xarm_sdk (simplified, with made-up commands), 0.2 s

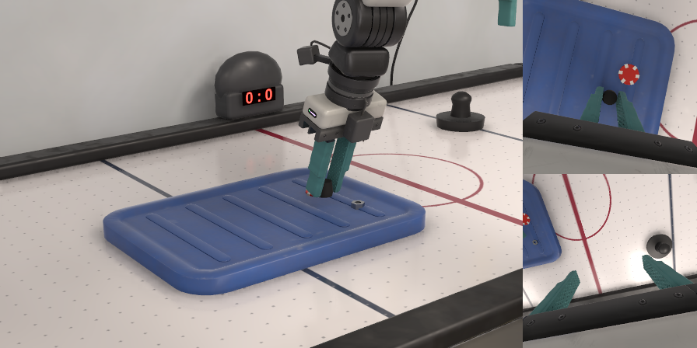R 653 -165 279, 0 0 -100, 0 -100 0, 110. L 760 138 54, 34 0 -94, 0 -100 0, 25. Camera -170 882 454, 79 -54 -31, -57 -82 -2
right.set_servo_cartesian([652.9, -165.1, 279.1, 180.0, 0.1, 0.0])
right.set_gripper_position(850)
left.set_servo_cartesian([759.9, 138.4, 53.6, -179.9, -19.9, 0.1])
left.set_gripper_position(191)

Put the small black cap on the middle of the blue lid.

right.set_servo_cartesian([653.1, -164.9, 279.0, 180.0, 0.1, 0.0])
left.set_servo_cartesian([766.8, 173.3, 64.2, -179.9, -19.9, 0.2])
left.set_gripper_position(151)
